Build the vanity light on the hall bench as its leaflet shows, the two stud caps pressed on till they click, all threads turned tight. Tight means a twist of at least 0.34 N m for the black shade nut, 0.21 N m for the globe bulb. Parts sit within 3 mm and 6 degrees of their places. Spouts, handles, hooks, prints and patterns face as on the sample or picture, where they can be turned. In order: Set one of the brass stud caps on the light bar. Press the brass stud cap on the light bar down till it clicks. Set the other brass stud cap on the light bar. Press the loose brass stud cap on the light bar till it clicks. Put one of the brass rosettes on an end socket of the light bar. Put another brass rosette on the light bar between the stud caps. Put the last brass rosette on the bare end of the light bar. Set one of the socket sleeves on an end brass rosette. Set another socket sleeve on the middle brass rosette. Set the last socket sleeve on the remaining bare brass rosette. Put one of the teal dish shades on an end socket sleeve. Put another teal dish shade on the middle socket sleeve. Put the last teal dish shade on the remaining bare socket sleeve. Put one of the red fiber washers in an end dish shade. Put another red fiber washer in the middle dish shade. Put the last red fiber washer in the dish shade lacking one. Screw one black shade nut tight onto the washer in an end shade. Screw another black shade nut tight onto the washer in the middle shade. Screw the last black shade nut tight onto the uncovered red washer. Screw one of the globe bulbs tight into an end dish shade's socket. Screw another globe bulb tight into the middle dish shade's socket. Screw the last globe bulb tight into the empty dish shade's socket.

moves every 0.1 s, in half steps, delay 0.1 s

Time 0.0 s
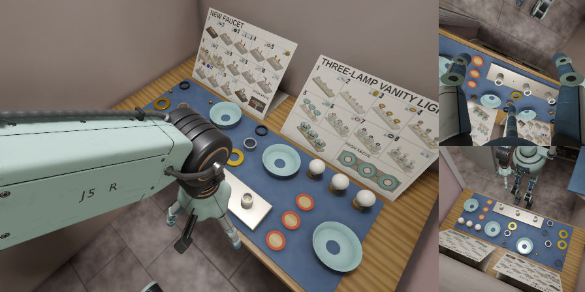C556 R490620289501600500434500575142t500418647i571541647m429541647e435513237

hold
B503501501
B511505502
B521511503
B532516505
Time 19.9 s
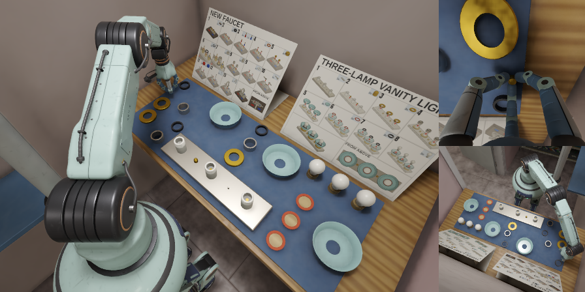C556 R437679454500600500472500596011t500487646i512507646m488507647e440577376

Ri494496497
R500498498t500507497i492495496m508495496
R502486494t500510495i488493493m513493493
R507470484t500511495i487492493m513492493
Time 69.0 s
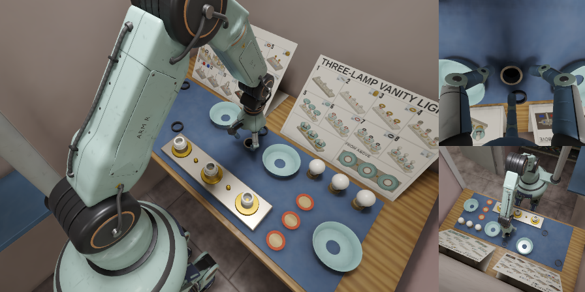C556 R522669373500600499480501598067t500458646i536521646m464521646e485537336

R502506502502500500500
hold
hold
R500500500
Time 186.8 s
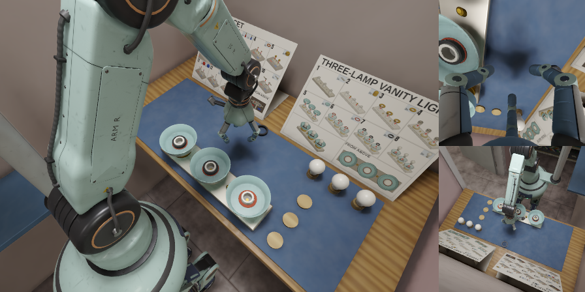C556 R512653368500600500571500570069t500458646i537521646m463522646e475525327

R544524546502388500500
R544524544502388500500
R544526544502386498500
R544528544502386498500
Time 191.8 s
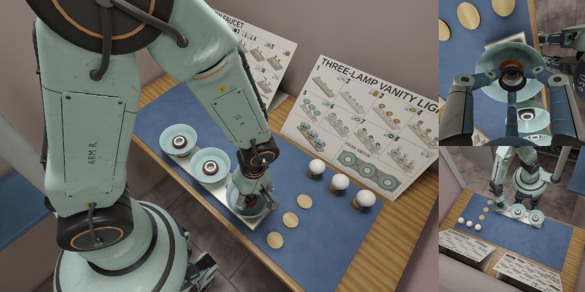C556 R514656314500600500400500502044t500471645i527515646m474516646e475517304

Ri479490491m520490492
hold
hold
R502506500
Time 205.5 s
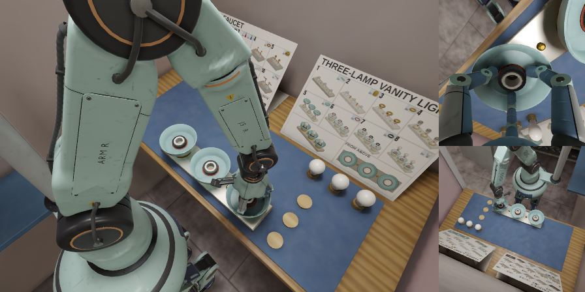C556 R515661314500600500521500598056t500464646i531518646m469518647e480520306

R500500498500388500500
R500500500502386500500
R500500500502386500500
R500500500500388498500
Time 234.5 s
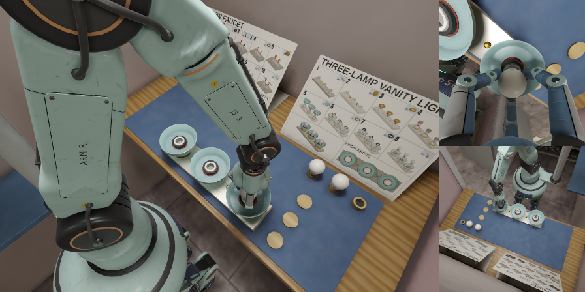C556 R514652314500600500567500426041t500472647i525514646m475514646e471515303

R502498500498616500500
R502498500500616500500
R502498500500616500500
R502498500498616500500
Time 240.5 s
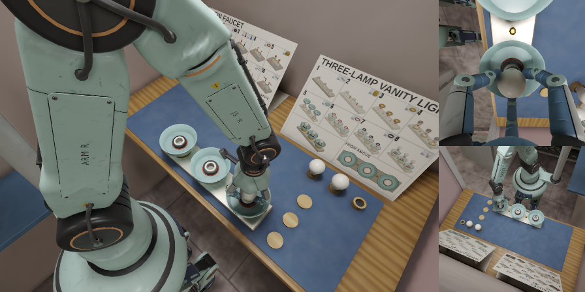C556 R515653314500600500599500514040t500471646i525513646m476514646e472516303

R500496500500560500500
R500496500500558500500
R500498500500558500500
R500498500500560500500
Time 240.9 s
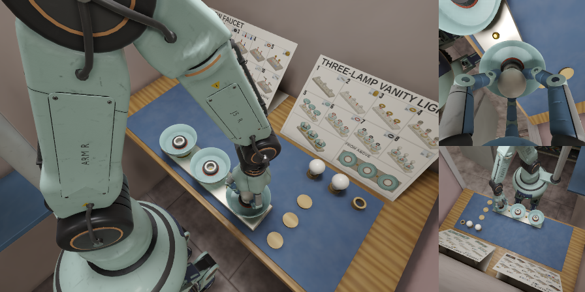C556 R515653314500600500595500469040t500471646i525513646m476514646e472516303

R500496500500560500500
R500496500500558500500
R500498500500558500500
R500498500500558500500t500519492i475488488
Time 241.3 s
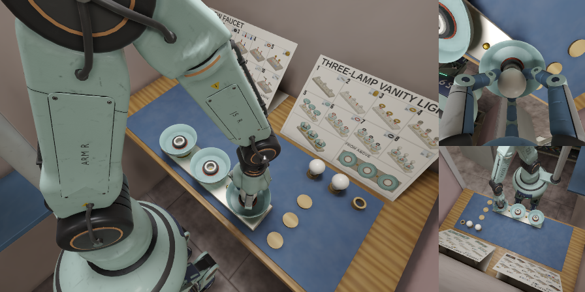C556 R514653314500600500572500431040t500471646i525513646m476514646e472516303

R500496500500558500500
R500496500498560500500
R500498500498560500500
R502496500500558500500
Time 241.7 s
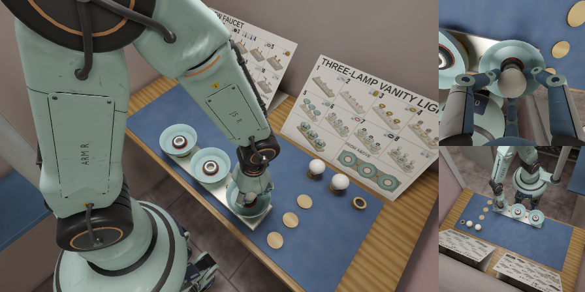C556 R514653314500600500536500407040t500471646i525514646m476514646e472516303

R502496500500558500500
R500498500500560500500
R500496500500558500500
R500496500500558500500
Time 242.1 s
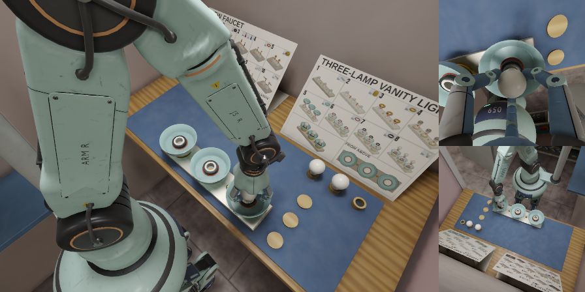C556 R514653314500600500492500400040t500472646i525514646m476514646e472516303

R502498500500558500500
R502496500500560500500
R502496500500560500500i474490488m523484487
R502498498500558500500
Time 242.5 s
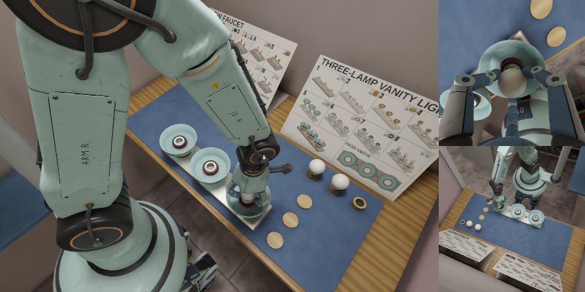C556 R514653314500600500451500413040t500472645i526512646m478516646e472516303

R500500500500486500500i473492488m521482488
Ri472494488m520480487
hold
Ri477490489m524484487
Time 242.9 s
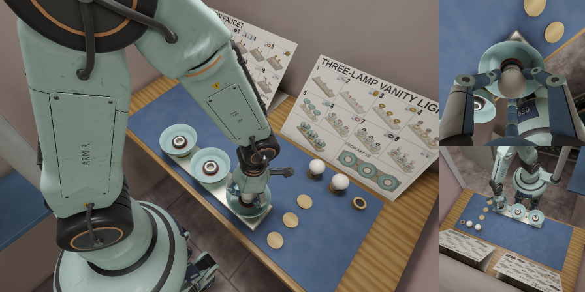C556 R515654314501600500452500412040t500472645i523514645m475514646e472516303

hold
hold
R498498502500506502500
R498498502500514502500t500517493i478491490
R498500502500516500500
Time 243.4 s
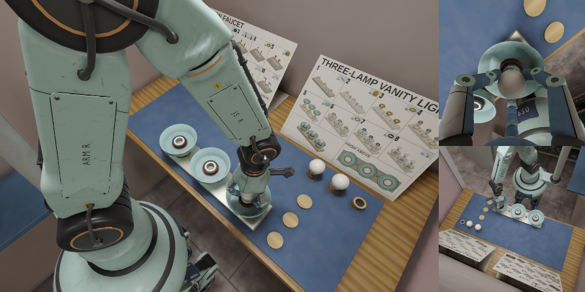C556 R515654314500600500449500414040t500472645i524513645m475515646e473516303

R498498502500514500500
R498498500i476494490m522481488
hold
hold
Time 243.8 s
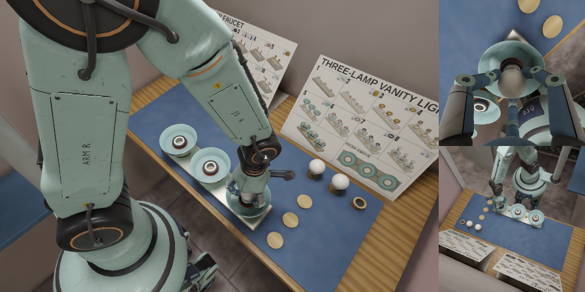C556 R515654314500600500443500418040t500472645i525512646m477516646e473516303

Ri475496489m520480488
hold
R498498500
hold
Ri474497489m520479488
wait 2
R498496500t500511496i484495494m515488493
Rt500503499i496499499m503496499
R498492500t500499500i501501500m499501500
R498486500500498500500t500497500i502502500m497502500
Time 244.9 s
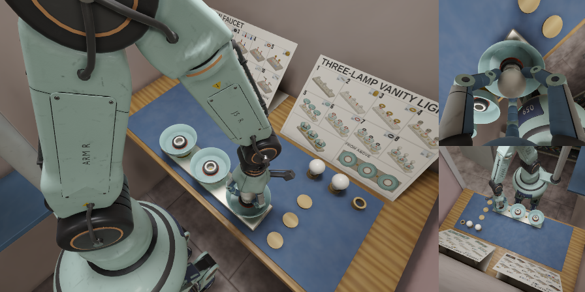C556 R514653314500600500443500418043t500470646i527512646m476517647e472516303

R498474500500474500500t500494500i504504500m493503500
R500462500500446500500t500488500i509508500m488505500
R502450502502420500500t500490500m490504500
R504440502502400500500t500495500i505505500m494502500
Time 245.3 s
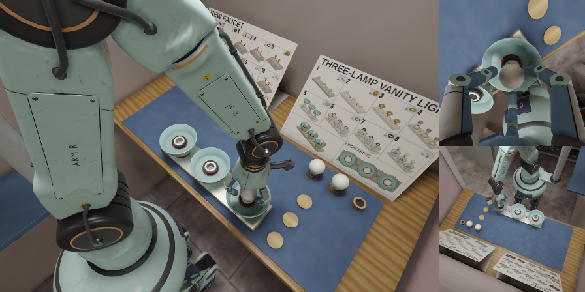C556 R514645314500600500477500403064t500459646i535519646m466521647e465513301

R518442503502394500500
R538454506500392500500
R556472511500394500500
R563488513502392502500
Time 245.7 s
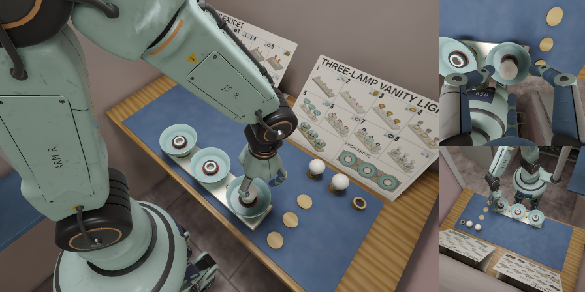C556 R521635315500600500553500415067t500459646i536521646m464521647e462511299

R565500513502392502500
R565506511502394500500
R567510512502390498500
R567512514502392498500
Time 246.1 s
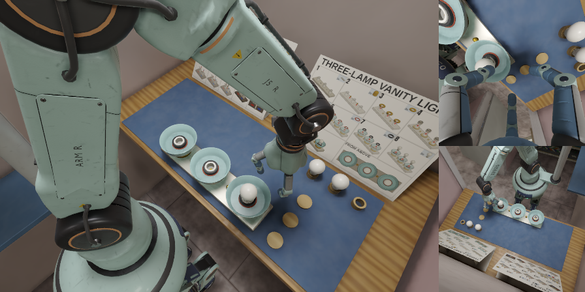C556 R536636318499600500598501479067t500459646i536521646m464521647e473516302

R565514513502392498500
R565514511502392498500
R565514511502390498500
R565514513500390500500
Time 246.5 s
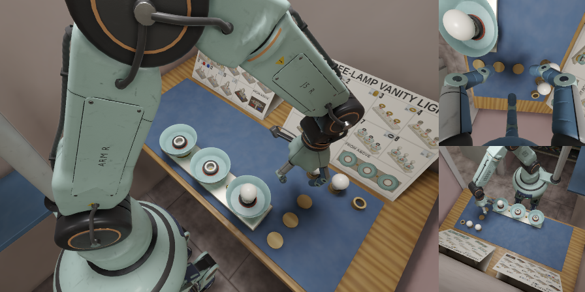C556 R550639321499600500583500556067t500459646i536521646m464521647e484522304

R565516513500392498500
R565516511502392498500
R563516511502392498500
R563518511502394500500
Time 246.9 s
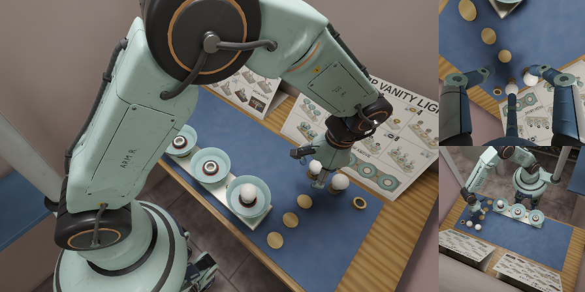C556 R564642323499600500516500599067t500459646i536521646m464521647e495530307

R565520511502392498500
R563522511502392498500
R561524513502392498500
R559528513502396498500
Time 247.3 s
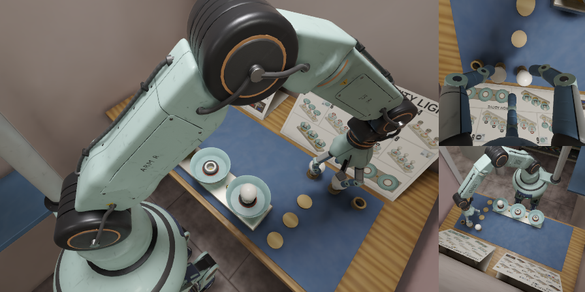C556 R578647326499600500440499580067t500459646i536521646m464521647e506540309

R554536511500410498500
R546542508500430498500
R528544505502460498500
R512540503
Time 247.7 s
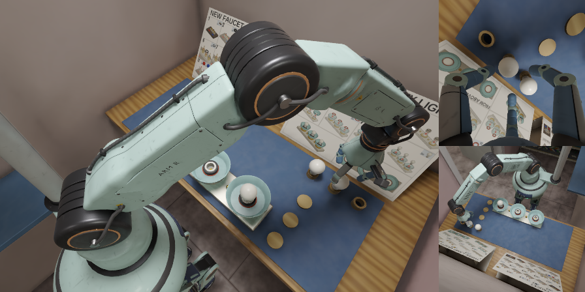C556 R588655328499600500408499539067t500459646i536521646m464521647e514551310

R502522500500498500500
hold
hold
R500500500500500498500
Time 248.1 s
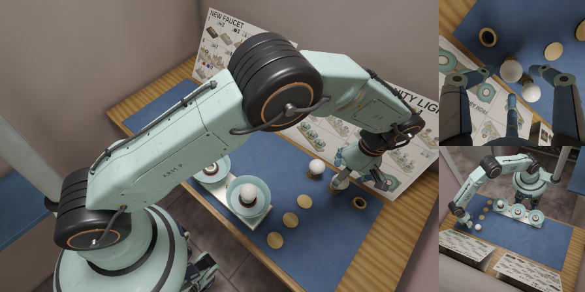C556 R588658328499600500408499538067t500459646i536521646m464521647e515553310

hold
hold
R500530498t500505500i495497500m505497500
R502558496t500511500i490494500m510494500
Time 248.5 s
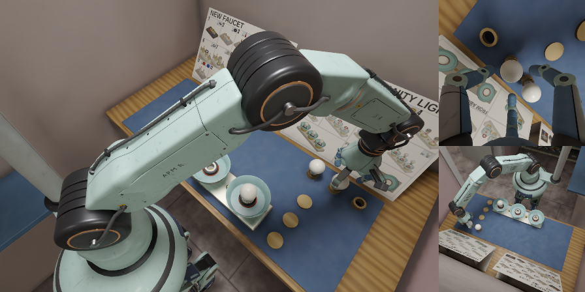C556 R588660327500600500408500538066t500460646i535520646m465521647e515554310

R502550496t500511500i490494500m510494500
R502522498t500502500i497498500m504498499
Rt500505499i492496498m508495498
Rt500506498i492496497m508495497
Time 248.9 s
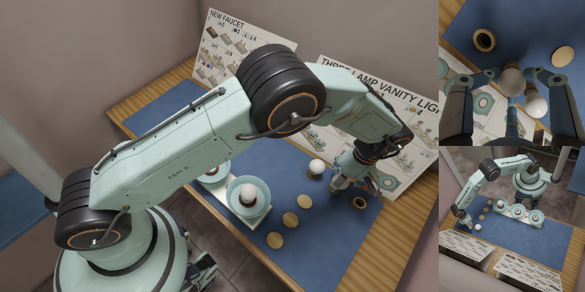C556 R588667327500600500408500538047t500468646i527515646m473516646e517558311

R500500500i492496498m508495498
Rt500506499
hold
hold
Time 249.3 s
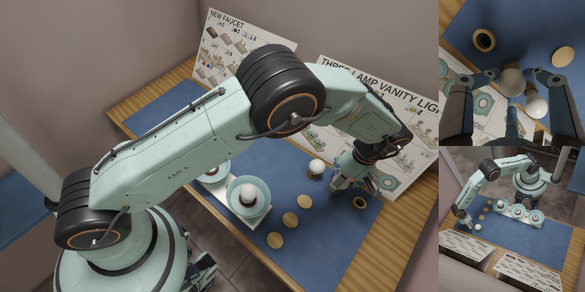C556 R588667327500600500408500538044t500470646i526515646m474515646e517557311

Ri493496498
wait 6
R500484500t500509497i489494496m512494496
R500462500t500511496i486492494m515492494
R496432502
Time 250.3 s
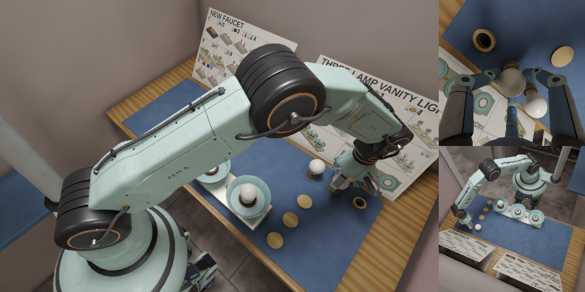C556 R588665327500600500408500538043t500470646i525515646m475515646e516555310

R486410503
R464406504500494500500t500511496
R440416507500484500500i485492494m515491493
R417436512500476502500
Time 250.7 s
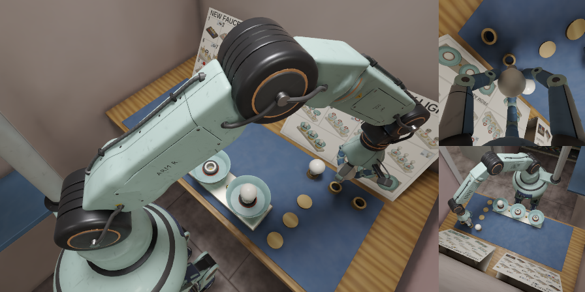C556 R583647328500600500406500535042t500471646i525514646m475515646e506541309

R403456513500472502500
R397474513500470502500t500512496m516491494
R393488514500470502500i484491494
R393496514500470502500
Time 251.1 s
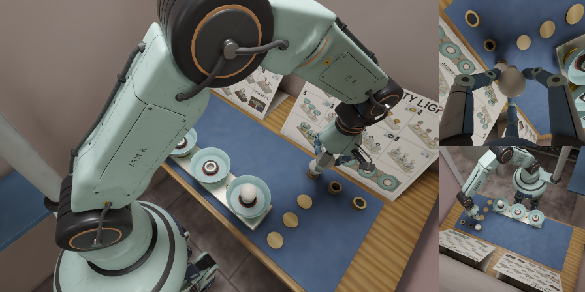C556 R562638331500600500401500515042t500471646i525514646m475515646e491527309

R391498514500470502500
R391498514500470502500
R391498514500470500500t500511496i485492494m515491494
R393498514500470500500
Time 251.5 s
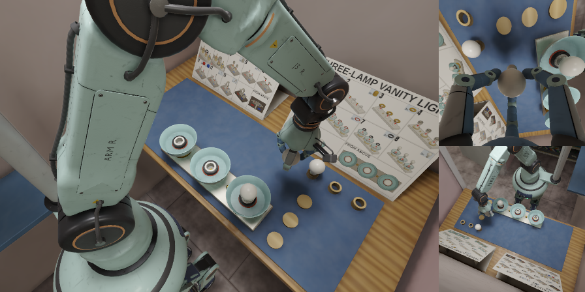C556 R539638334500600500400500493042t500471646i525514646m475515646e476518308

R393500514500470502500i486493494m514492494
R391500514500470502500
R391500512500470502500
R393500512500470502500
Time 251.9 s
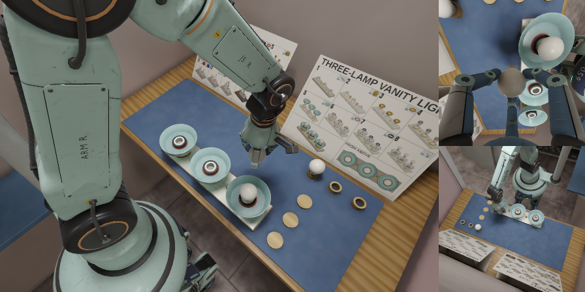C556 R515638337501600500405501470042t500471646i525514646m475515646e462512305

R395504515500470502500
R397514515500470502500i485492494m515491493
R407522513500472502500
R435528509502476502500
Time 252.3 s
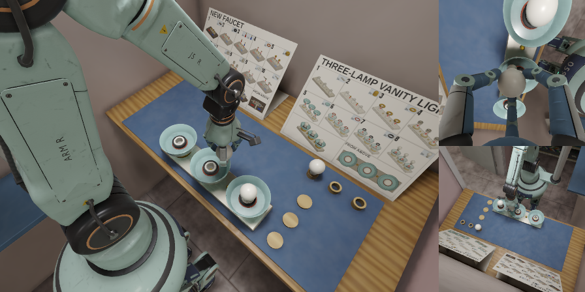C556 R493640340501600499414500450042t500471646i525514646m475515646e453510302

R468532504502480502500
R490522501500488502500
hold
hold
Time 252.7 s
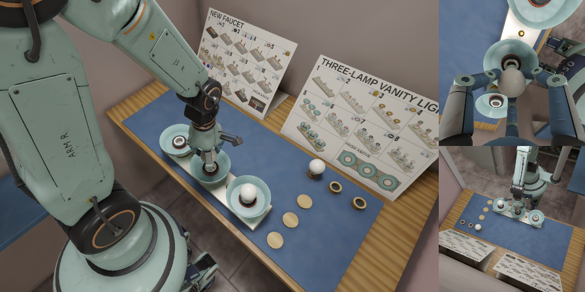C556 R486645341500600500421500439042t500471646i525514646m475515646e455511304

hold
hold
R502508502
R502514502
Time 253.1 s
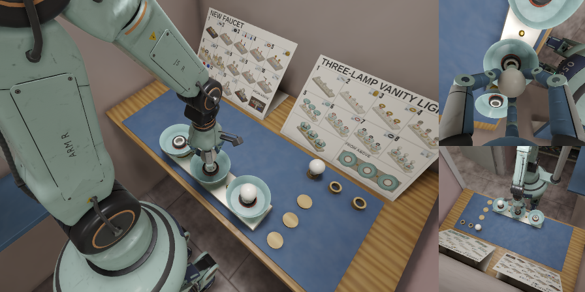C556 R486645341500600500420500439042t500471646i525514646m475515646e455511305

R502516502
R500516502
R500518500
R500516500
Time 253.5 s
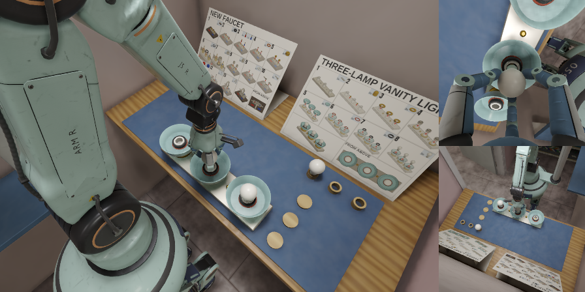C556 R486649342500600500420500439042t500471646i525514646m475515646e458512308

R500510500
hold
Rt500512496i483491493m517490493
hold
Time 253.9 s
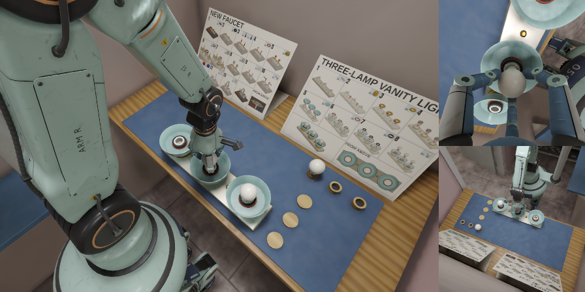C556 R486651342500600500420500439042t500471645i525515646m475515646e458513309

R500502500500508500500
R500502500500548500500
R500502500500590500500
R500502500500610500500
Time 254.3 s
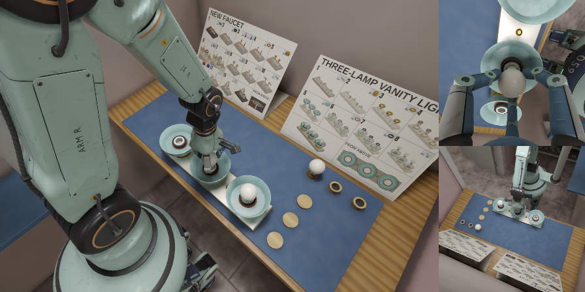C556 R486651342500600500405500469041t500471646i525514646m476515646e458513309

R500502500500612500500
R500502500498614500500
R500502500498614500500
R500502502500612500500
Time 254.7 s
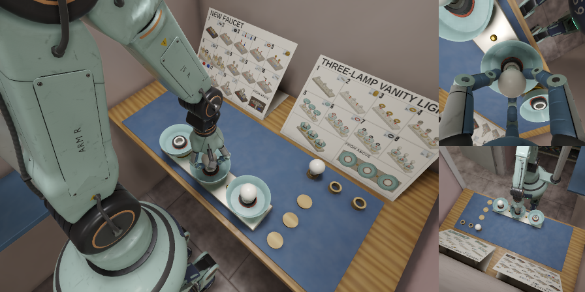C556 R486651341500600500414500550041t500471646i525514646m476515646e458513309

R500502500500612500500
R500502500500612500500
R500502502498614500500
R500502502498616500500i483493494m516490493
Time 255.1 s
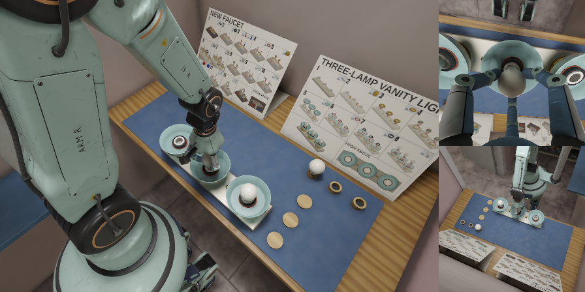C556 R486651342500600500479500598041t500471646i525514646m476515646e459513309

R500502502500616500500
R500502502500614500500
R500502502500612500500
R500502502500612500500
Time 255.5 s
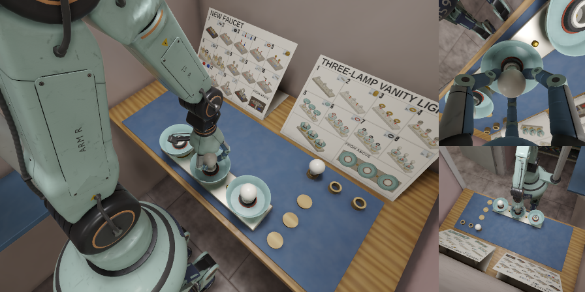C556 R486651342500600500560500580041t500471646i525514646m475515646e459513309

R500502502500614500500
R500502502500612500500t500512496i485494494m516492494
R500502502498612500500
R500502502498612500500
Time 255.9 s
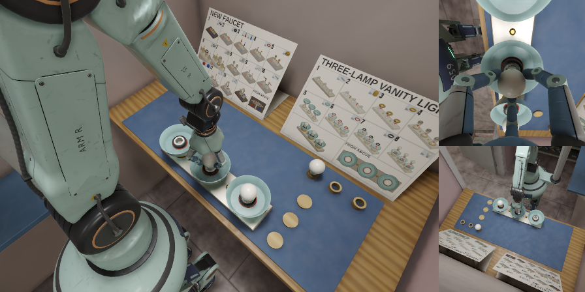C556 R486651342500600500600500509042t500471646i524515645m475515646e459513309

R500502502500612500500
R500502502500612498500
R502502502498616500500
R502502502500614500500t500510497m515491494
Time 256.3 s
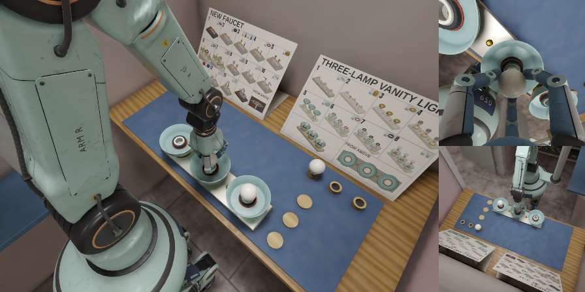C556 R486651342500600500573500432042t500472646i524515645m475515646e459513309

R502502502500612500500i486493495
R500502500498612500500
R500502500498614500500
R500502502500614498500
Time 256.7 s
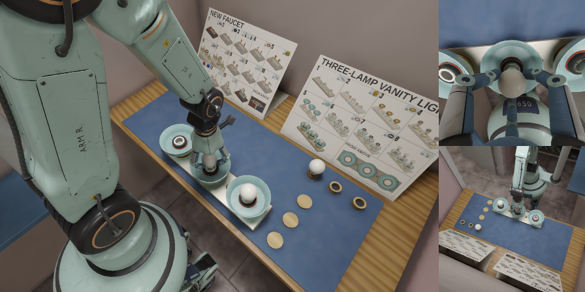C556 R486651342499600500498500400042t500472646i525515645m475515646e459513309

R500502500500606498500
R500502500500566500500
hold
Rt500509497i487494496m514492495
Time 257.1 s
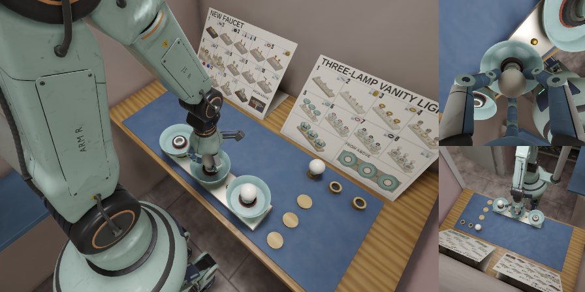C556 R486651342500600501450500414042t500472646i525515646m475515646e459513309

hold
Rt500506498i490495497m510494496
R500502502498496500500t500502499i496498499m504498499
R500502500500486500500t500499500i501500500m499500500
R500502500500446500500t500497500i502501500m497501500
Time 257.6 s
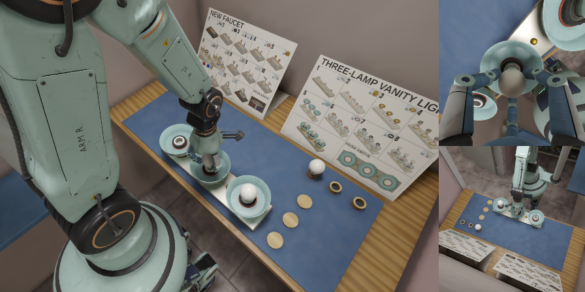C556 R486651342500600500453500412044t500471646i526516646m474516646e459513309

R500500500500404500500t500496500i503502500m497502500
R500500500500386502500
R500498500502382502500t500498500i502501500
R500498500502380500500t500498500i502500500m498501500
